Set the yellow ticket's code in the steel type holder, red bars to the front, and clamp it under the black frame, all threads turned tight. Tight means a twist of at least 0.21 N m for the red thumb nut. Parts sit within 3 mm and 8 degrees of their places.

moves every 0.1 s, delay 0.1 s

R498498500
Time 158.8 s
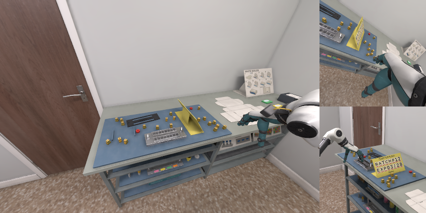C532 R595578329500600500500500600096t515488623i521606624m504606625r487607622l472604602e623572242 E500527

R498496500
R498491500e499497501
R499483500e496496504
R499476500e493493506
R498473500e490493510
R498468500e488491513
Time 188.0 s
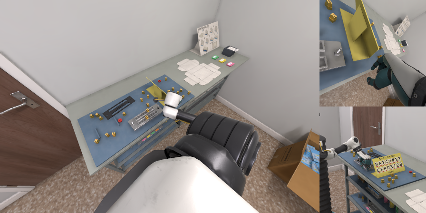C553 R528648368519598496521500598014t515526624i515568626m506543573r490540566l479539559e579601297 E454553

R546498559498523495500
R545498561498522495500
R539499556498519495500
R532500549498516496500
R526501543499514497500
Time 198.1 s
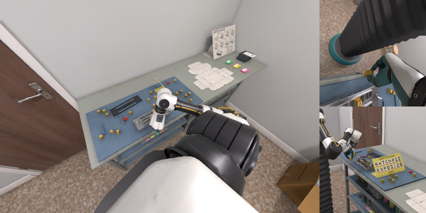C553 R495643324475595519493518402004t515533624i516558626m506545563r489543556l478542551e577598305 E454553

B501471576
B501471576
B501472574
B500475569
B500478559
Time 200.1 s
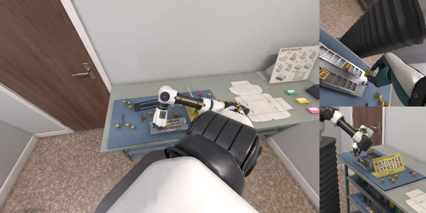C553 R498644326468595503507505400004t515533624i516558626m506545563r489543556l478542551e578591313 E454553

R503509503495494502500
R500509500498497500500
R499506499
R499502500
hold
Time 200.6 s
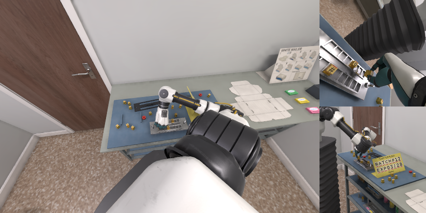C553 R499648327466594494515499401004t515533624i516558626m506545563r489543556l478542551e574596311 E454553

hold
hold
hold
R499499499
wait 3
R499500499500501500500
R499502499500502500500
R499505499
R499506499
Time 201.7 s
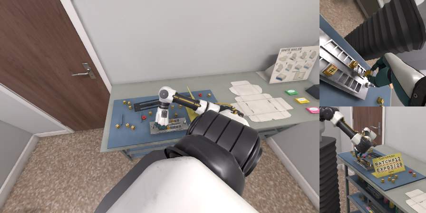C553 R499648327466594495514500401004t515533624i516558626m506545563r489543556l478542551e574596311 E454553

R499507499
R499506500
R498505500
R499503500
hold
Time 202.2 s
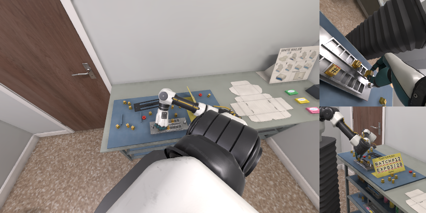C553 R499652327466594495513500401004t515533624i516558626m506545563r489543556l478542551e573600308 E454553

hold
hold
hold
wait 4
R499500499
R499502499t501510497i501491497
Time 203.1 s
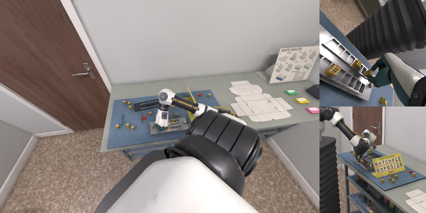C553 R499652327466594495513500401004t515533624i516558626m506545563r489543556l478542551e573600308 E454553

Rt500504499i500497499
R500501500t500499500i500501500
Rt500497500i500503500
R499499500t500495500i499505500
R499494499t500493500i499508500m500499505r500498504l501498502
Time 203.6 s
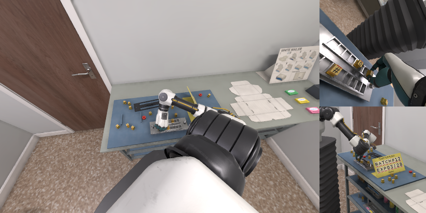C553 R500653327466594495513500401007t515531625i516560626m506545563r489543556l478542551e572601307 E454553

R498488500500501500500t500496500m500499504r500499504l501497503
R495481503500503499500t500499500i500503500m500499508r500498507l501498506
R488477508500507499500m500500504l500499503
R477480517500516497500m500501504r500500504l500500502
R466487526500524496500m500500502r500500502l500500502
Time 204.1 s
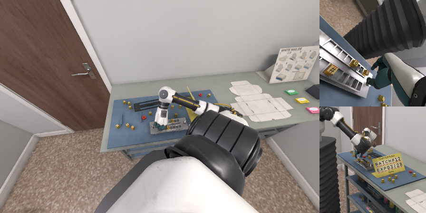C553 R498648328467594497509500400015t515526625i515568626m506543570r490540562l479539556e573597311 E454553

R453494536499534494500m500500502r500500502
R445497543498540493500m500500502r500500502
R440499547497543492500m500500502l501500502
R438499549497544492500
R438499550496545493500
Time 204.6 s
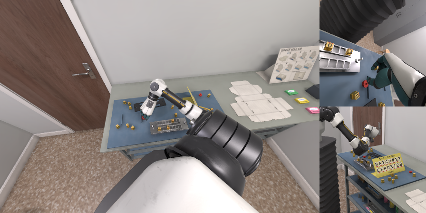C553 R477645346478597509456499410014t515526625i515568626m507544573r490541565l478539558e552609312 E454553

R438498551495545494500m500500501
R440498550494545495500
R440498550494545496500
R443501549494543497500
R447505545494540498500
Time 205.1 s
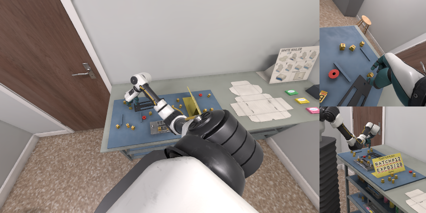C553 R449645370496600508407499463014t515526625i515568626m507543574r490541566l479539559e516611314 E454553

R457513537496533499500
R469519527497525500500
R483519516499515500500
R492514507500508500500
R498508501
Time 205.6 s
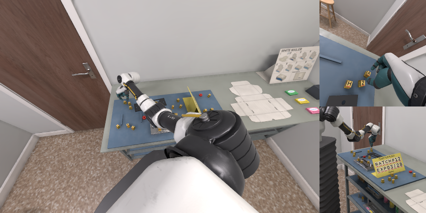C553 R431651386500600499401500511014t515526625i515568626m507543574r490541566l479539559e496601318 E454553

hold
hold
hold
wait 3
R501498498
hold
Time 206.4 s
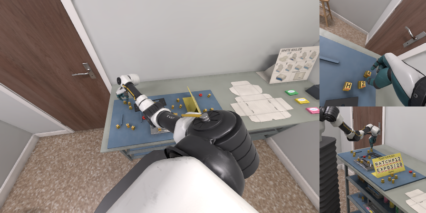C553 R430654387500600500401500514014t515526625i515568626m507543574r490541566l479539559e495600318 E454553

hold
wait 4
R499499499
R498501499
R498504499501499500500
R498507498t500506500i500493500
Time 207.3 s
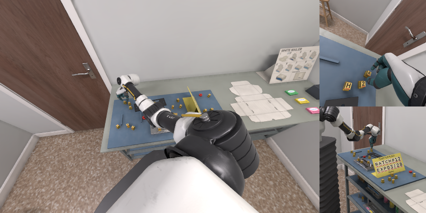C553 R430654387500600500401500514014t515526625i515568626m507543574r490541566l479539559e495600318 E454553

R499508498
R499506499i501493500
R500504499t500505500i501492500
Rt500505500i501497500
R500500498t500503499i500495498
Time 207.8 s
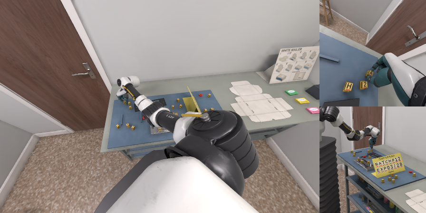C553 R429658387500600500401500513006t515532625i516561626m507543574r490541566l479539559e494599318 E454553

Rt501508497i502491496m500500498r500500499l500500499
Rt501512496i502486495m500500497r500500497l500500497
Rt501513495l501500497
Rt501513496m500500497r500500497
Rm500500497r500500497l501501497
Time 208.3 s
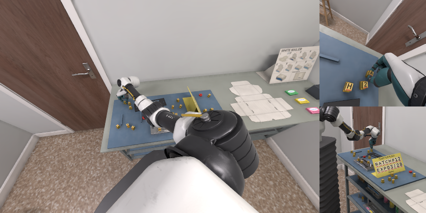C553 R429658387500600501401500513003t515533624i516559626m507544572r490541563l479539557e493599318 E454553

R501494498i502487495m500500497
R503488497500502500500m500500497r500500497
R510478493500505500500m500500497r500501497l500500498
R518471488500509500500
R527469481500513500500t502513496i502487496m500500497r500501497l500501498
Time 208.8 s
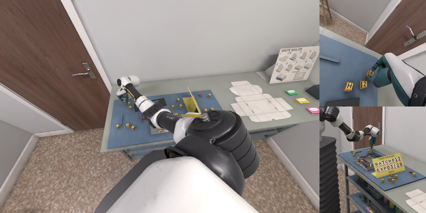C553 R430656387500600501401500515003t515533624i516558625m507544568r490541560l479540554e496602316 E454553

R534472477500516500500
R540477472500519500500
R547483468499524500500m500501498r500501499l500501499
R555489463499528499500
R560494459499530499500
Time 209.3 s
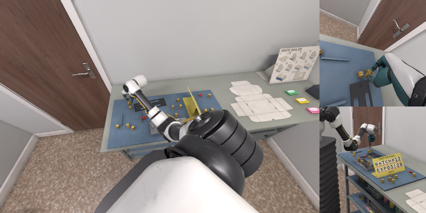C553 R447643375500600501410499543004t515533624i516559626m507544564r490542557l478541552e514617304 E454553

R562497457500532499500
R563499457500532500500
R563499458500532500500
R563499459499531499500
R561499460499531499500
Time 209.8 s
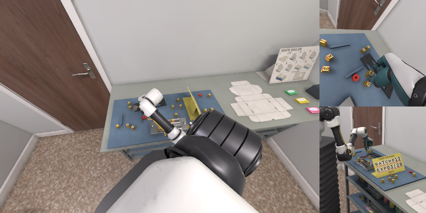C553 R476642356500600501442499582004t515533624i516559626m507545563r490542556l478542551e541625283 E454553

R553500465500528499500
R543501470500523499500
R530506479499516499500
R519511487499510499500
R509513494500505499500
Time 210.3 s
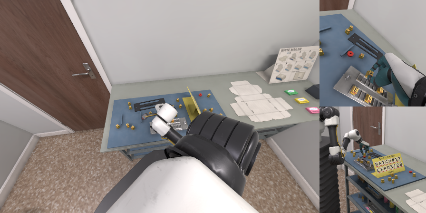C553 R500643341500600500480500598004t515533624i516559626m507545563r490542556l478542551e559621264 E454553

R502511498
hold
R498502500
hold
hold
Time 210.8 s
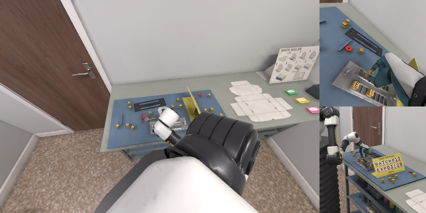C553 R503647339500600500485500599004t515533624i516559626m507545563r490542556l478542551e560620260 E454553

hold
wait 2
R497499500
R496499501
hold
hold
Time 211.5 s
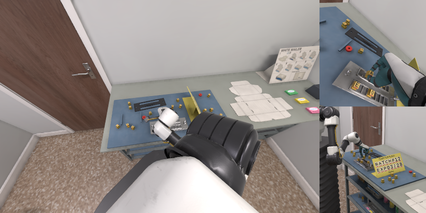C553 R503647340500600500485500599004t515533624i516559626m507545563r490542556l478542551e560620259 E454553

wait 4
R499501500500501500500
R499503500501503501500
R499506499
R499507499
R498507500
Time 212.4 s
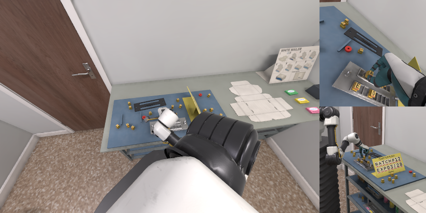C553 R503648340500600501487499599004t515533624i516559626m507545563r490542556l478542551e559621258 E454553

R498507500
R498505500
R499504500
hold
hold
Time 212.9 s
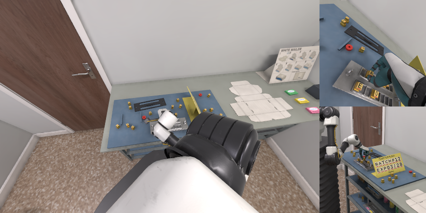C553 R502652340499600501487499599004t515533624i516559626m507545563r490542556l478542551e559621257 E454553

hold
R498500499
R498502499t501510497i501490497
Rt500503499i500497499
R499501500t500499500i500501500
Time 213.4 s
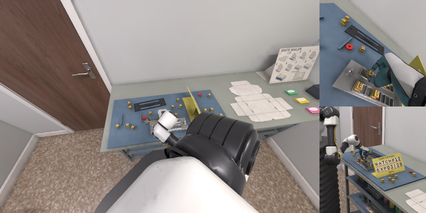C553 R502653340499600501487499599004t515533624i516559626m507545563r490542556l478542551e559621256 E454553

Rt500497500i500503500
Rt500495500i499505500
R499495500t500493500i499509499m500498503r500499502l500498504
R499491500t500496500i499506499m500498505r500498506l500499503
R501485503501502499500t500499500m499499507r500500505l501498506
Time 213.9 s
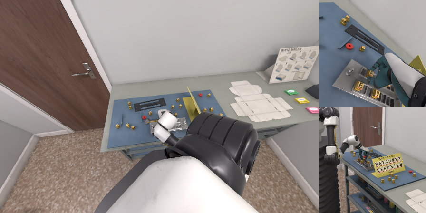C553 R503653340499600501487499599010t515528624i515563626m507545563r490542556l478542551e559620257 E454553

R504483506500504498500r500499503
R512486515500508496500r500500502l501499504
R521491524500512494500m500500502r500500502l500500502
R532497535500518490500m500500502r500500502l500500502
R539499542499523488500m500500502r500500502
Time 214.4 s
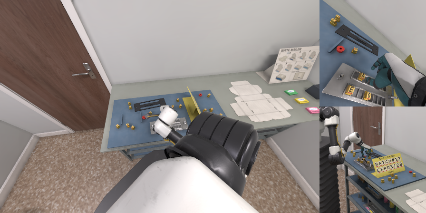C553 R506648344503600501494499600015t515526624i515568625m506543570r490541563l479539558e563619266 E454553

R544499548497526487500m500500502
R546499550496527487500m500500502r500500502
R544499548496526487500r500499501
R539502543496523488500m500501502
R530508534496518491500
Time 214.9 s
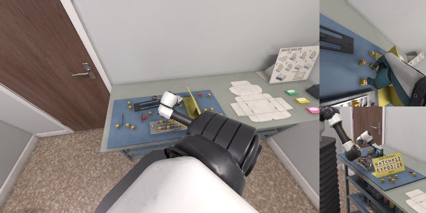C553 R529648366522597491537500593014t515526624i515568625m506542573r490541566l479539559e570610294 E454553

R522513524497513494500
R513514513498508496500
R506511506
R501506501
hold
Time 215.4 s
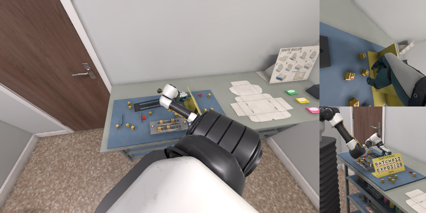C553 R540653377529594481555500583015t515526624i515568625m506543574r490540566l479539559e563610302 E454553

hold
hold
R499499500
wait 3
R500500500500501500500
R501502502
R501505502
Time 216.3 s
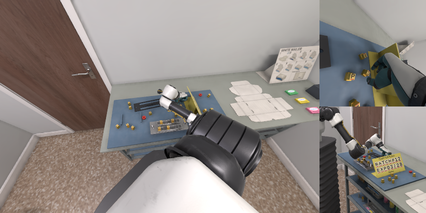C553 R540654377529594481555500584015t515526624i515568625m506543574r490540566l479539559e563610302 E454553

R500507502500501500500t500505500i500496500
R500508500
R499507500
R499505499t500504500i501496500
Rt500504500i501496500
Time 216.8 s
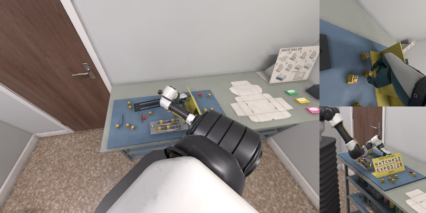C553 R540658378528594481556500583009t515530624i515565625m506543574r490540566l479539559e561612301 E454553

R499500499t500504500
Rt500502500i500496500
Rt500502499i500498499
Rt501506498i501494498m500500498r500500499l500500499
Rt501512496i501490496m500500497r500500497l501500497
